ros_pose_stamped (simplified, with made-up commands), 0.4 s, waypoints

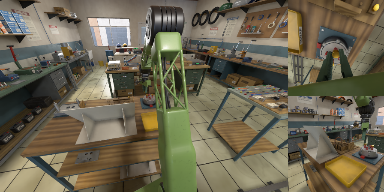R 789 -156 140, 0 -1 -100, 95 33 0, 20. Base. Head -22 32. Camera 23 161 623, 78 -31 -54, -37 -93 0
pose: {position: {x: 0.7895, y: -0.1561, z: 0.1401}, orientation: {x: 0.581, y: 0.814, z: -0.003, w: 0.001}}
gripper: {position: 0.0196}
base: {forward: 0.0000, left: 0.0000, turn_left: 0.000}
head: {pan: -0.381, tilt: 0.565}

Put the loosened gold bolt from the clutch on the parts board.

pose: {position: {x: 0.8304, y: -0.1079, z: 0.1401}, orientation: {x: 0.794, y: 0.608, z: -0.001, w: 0.001}}
gripper: {position: 0.0000}
base: {forward: -0.0001, left: -0.0004, turn_left: 0.000}
head: {pan: -0.378, tilt: 0.566}
